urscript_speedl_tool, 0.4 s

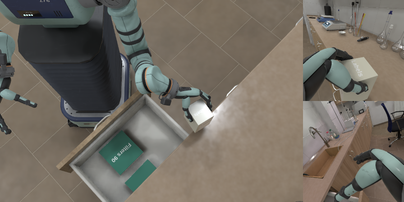R -361 785 204, 68 41 -60, -71 18 -68, 81, tips 13 -10 103, 18 89 104, 3 90 105. L 143 930 255, 40 63 -67, -86 0 -52, 54, tips 13 -6 105, 18 -72 105, 3 -73 105. Camera 1952, -1 95 30, 100 1 0

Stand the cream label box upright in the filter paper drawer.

speedl(in_tool([0.000, 0.000, 0.000, 0.00, 0.00, 0.00]), a=5) # right
rq_move(0) # right
set_thumb([0.000, 0.000, 0.000]) # right
set_index([0.000, 0.000, 0.000]) # right
set_middle([0.000, 0.000, 0.000]) # right
speedl(in_tool([-0.038, 0.123, -0.018, -0.52, 0.00, 0.44]), a=5) # left
rq_move(129) # left
set_thumb([0.000, 0.000, 0.000]) # left
set_index([0.000, 0.000, 0.000]) # left
set_middle([0.000, 0.000, 0.000]) # left
